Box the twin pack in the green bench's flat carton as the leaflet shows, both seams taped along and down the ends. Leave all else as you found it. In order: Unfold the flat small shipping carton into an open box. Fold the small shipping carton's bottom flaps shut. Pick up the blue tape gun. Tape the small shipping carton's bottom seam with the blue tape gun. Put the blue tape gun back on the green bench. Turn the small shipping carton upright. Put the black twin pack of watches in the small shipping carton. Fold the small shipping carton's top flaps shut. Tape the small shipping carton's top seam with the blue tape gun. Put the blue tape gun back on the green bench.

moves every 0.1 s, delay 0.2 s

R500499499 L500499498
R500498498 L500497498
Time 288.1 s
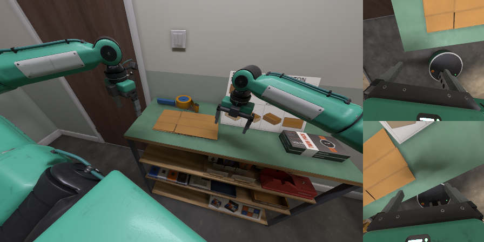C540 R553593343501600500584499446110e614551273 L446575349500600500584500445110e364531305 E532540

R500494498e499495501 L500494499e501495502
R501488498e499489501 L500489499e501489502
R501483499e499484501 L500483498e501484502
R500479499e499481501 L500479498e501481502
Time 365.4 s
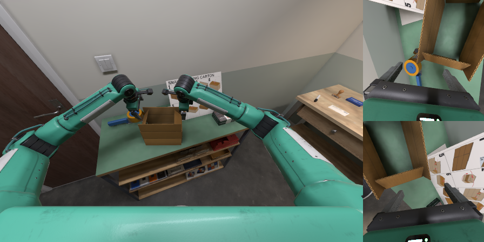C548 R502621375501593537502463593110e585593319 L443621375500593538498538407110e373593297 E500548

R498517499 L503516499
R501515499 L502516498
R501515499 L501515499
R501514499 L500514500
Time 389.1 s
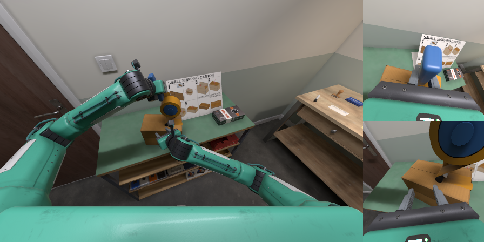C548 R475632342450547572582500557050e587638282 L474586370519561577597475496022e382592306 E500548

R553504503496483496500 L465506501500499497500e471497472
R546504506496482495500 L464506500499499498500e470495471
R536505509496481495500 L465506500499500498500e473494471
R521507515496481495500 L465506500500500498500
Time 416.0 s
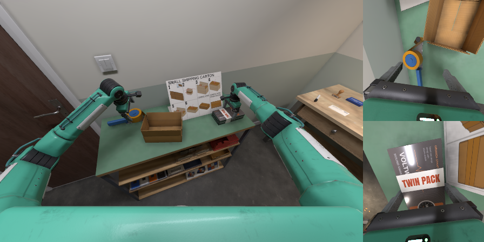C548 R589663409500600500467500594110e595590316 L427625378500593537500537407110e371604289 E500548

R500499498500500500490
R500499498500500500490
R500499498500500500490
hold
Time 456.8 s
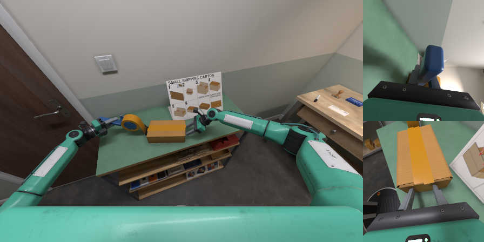C548 R508661366430571502502500600050e614597304 L403640375562520576532405499023e361621240 E500548

L519474499500501514500e473447519
L520476498500501514500e481453520
L522477497500501515500e491471518
L523478497500500514500e501494515
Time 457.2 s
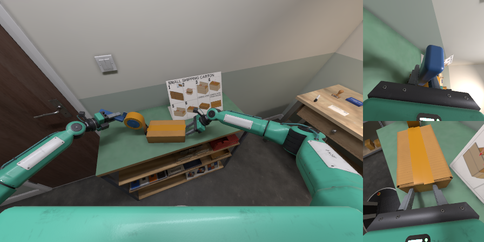C548 R508661366429571502502500600050e614597304 L409630375556534576553415499022e348599245 E500548

L523481498500500514500e506507514
L522483498500500513500e508511515
L518486498500500509500e508510514
L514489498500500506500e507508512
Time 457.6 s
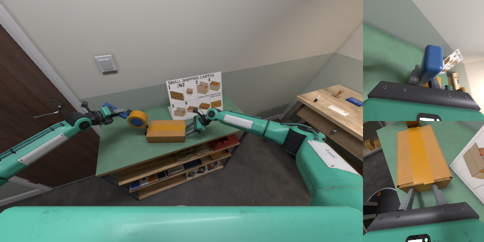C548 R508661366429571502502500600050e614597304 L418623374546547576573431498022e346593251 E500548

L509492499e505505508
Le503503504
hold
hold
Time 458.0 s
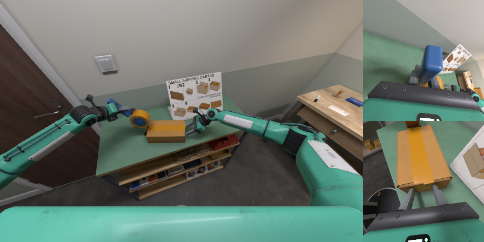C548 R508661366429571502502500600050e614597304 L423619374539553576582442498022e348595256 E500548

R511498498 L490496498
R521496497 L476492498501500495500
R526485493 L464481498500500493500
R525471488 L457471499499498491500
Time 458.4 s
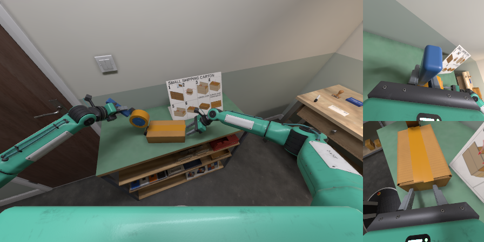C548 R511661366429571502503500600050e615597303 L420618374540552575580441498022e348594255 E500548

R524459486e527477489 L451471504494492487500
R521454484e526474490 L449481509486486484500
R519456484 L452498514480481481500
R516462486 L459514517476478480500
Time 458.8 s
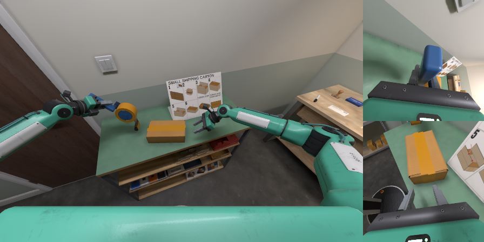C548 R521648362429571502503500600050e625591299 L401609376543551575570429508022e342581248 E500548

R513469489 L471531517473477479500
R509477492 L483541515472478478500
R505488494 L494547512472480477500
L500548510472481477500
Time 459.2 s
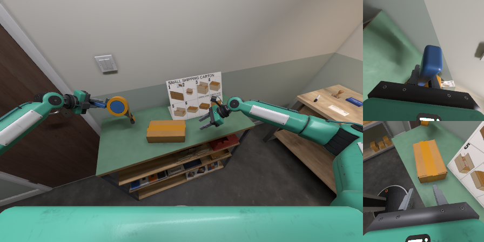C548 R527633357429571502503500600050e634582293 L385618383537566565539425554022e344584254 E500548

L504549509472482477500
L506548508471483477500e527520539
L507547507470485477500
L508545508471487478500
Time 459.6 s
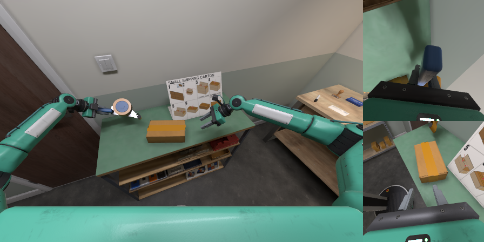C548 R527631356429571502503500600050e636581292 L384639389545577545498450587022e353595268 E500548

L513544508475490481500
L518541508481492486500
L520532506490496493500
L519522503497499498500
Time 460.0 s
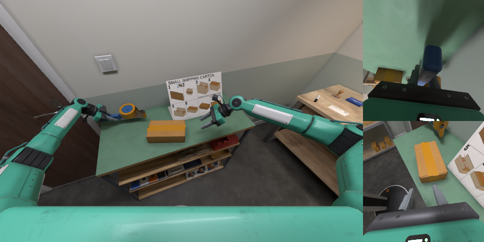C548 R527631356429571502503500600050e636581292 L388659392561576522472494596022e368602286 E500548

L512514500
L505511499
L501505499
L501500499
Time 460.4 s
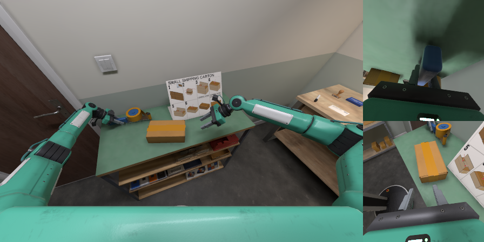C548 R527631355429571502503500600050e635581292 L394670394562576519470501595022e378605294 E500548

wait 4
R500499500
hold
R500499499
hold
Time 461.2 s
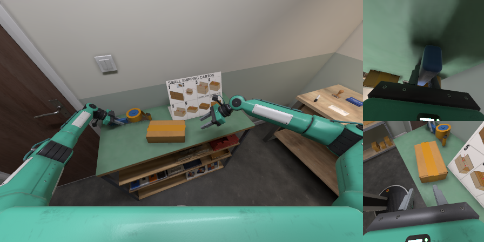C548 R527631356429571502503500600050e635581292 L394671395562576519470501595022e379606295 E500548

hold
L499500498501500501531
L497498498
L495485497
L494469497
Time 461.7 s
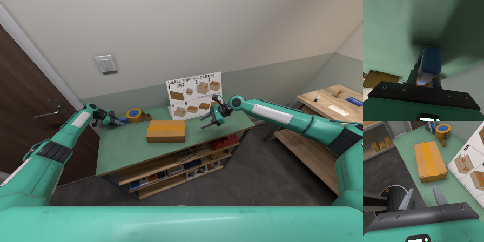C548 R527631356429571502503500600050e635581292 L393671395561577519470500595038e378606295 E500548

L489454495
L485446494e479480492
L481445493e480477493
L481451492
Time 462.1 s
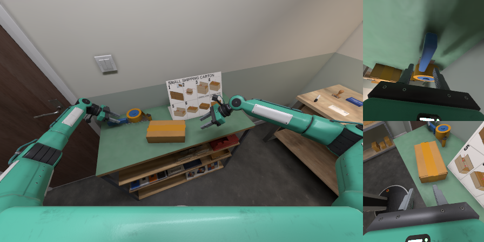C548 R527631356429571502503500600050e635581292 L390657393561576520470500595053e373603291 E500548

L484461493
L489472495
L495484497
hold
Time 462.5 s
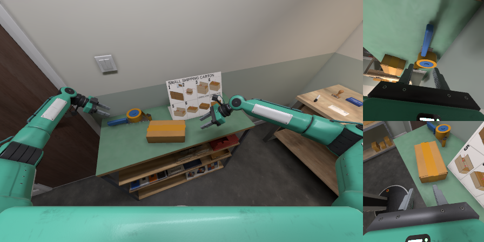C548 R527631356429571502503500600050e635581292 L382638391562576520470500595053e364594288 E500548

hold
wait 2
L501499498500500501500
hold
hold
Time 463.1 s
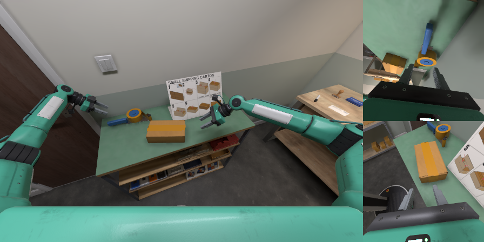C548 R527631356429571502503500600050e635581292 L381636391562576520470500595053e363593287 E500548

L500498499
hold
hold
hold
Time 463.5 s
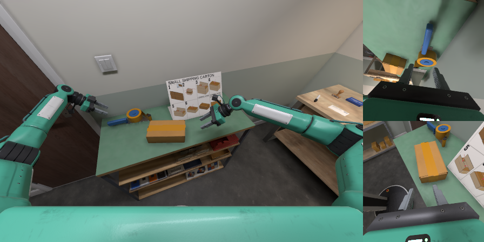C548 R527631356429571502503500600050e635581292 L381636391561577519470500595053e363593287 E500548

hold
hold
hold
hold
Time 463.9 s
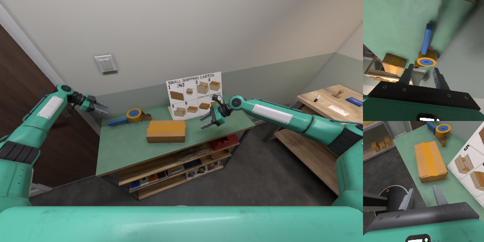C548 R527631356429571502503500600050e635581292 L381636391561577519470500595053e363593287 E500548

done
